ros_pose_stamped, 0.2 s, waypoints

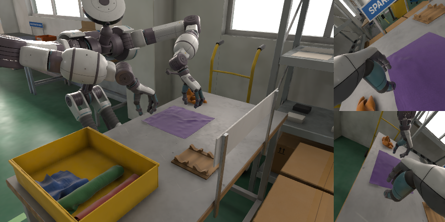R 601 -152 944, 0 0 -100, 27 96 0, 30, tips 22 33 153, 30 83 154, 6 84 154. L 690 143 913, -1 1 -100, -100 -2 1, 49, tips 21 -23 153, 30 -93 155, 6 -93 155. Base. Camera 1385 -961 1465, -56 71 -42, 78 62 1
right_pose: {position: {x: 0.6007, y: -0.1517, z: 0.9441}, orientation: {x: -0.137, y: -0.991, z: -0.001, w: 0.000}}
right_gripper: {position: 0.0303}
right_thumb: {thumb_x: 0.0215, thumb_y: 0.0328, thumb_z: 0.1532}
right_index: {index_x: 0.0297, index_y: 0.0834, index_z: 0.1544}
right_middle: {middle_x: 0.0059, middle_y: 0.0836, middle_z: 0.1540}
left_pose: {position: {x: 0.6898, y: 0.1427, z: 0.9133}, orientation: {x: 0.714, y: -0.700, z: -0.006, w: 0.001}}
left_gripper: {position: 0.0492}
left_thumb: {thumb_x: 0.0213, thumb_y: -0.0232, thumb_z: 0.1530}
left_index: {index_x: 0.0297, index_y: -0.0928, index_z: 0.1546}
left_middle: {middle_x: 0.0059, middle_y: -0.0928, middle_z: 0.1549}
base: {forward: 0.0000, left: 0.0000, turn_left: 0.000}

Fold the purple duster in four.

right_pose: {position: {x: 0.6006, y: -0.1517, z: 0.9441}, orientation: {x: -0.137, y: -0.991, z: -0.001, w: 0.001}}
right_thumb: {thumb_x: 0.0216, thumb_y: 0.0326, thumb_z: 0.1532}
right_index: {index_x: 0.0297, index_y: 0.0833, index_z: 0.1547}
right_middle: {middle_x: 0.0059, middle_y: 0.0837, middle_z: 0.1540}
left_pose: {position: {x: 0.6913, y: 0.1414, z: 0.9125}, orientation: {x: 0.710, y: -0.704, z: -0.004, w: 0.002}}
left_gripper: {position: 0.0495}
left_thumb: {thumb_x: 0.0215, thumb_y: -0.0229, thumb_z: 0.1530}
left_index: {index_x: 0.0297, index_y: -0.0929, index_z: 0.1546}
left_middle: {middle_x: 0.0060, middle_y: -0.0925, middle_z: 0.1548}
base: {forward: 0.0001, left: 0.0000, turn_left: 0.000}
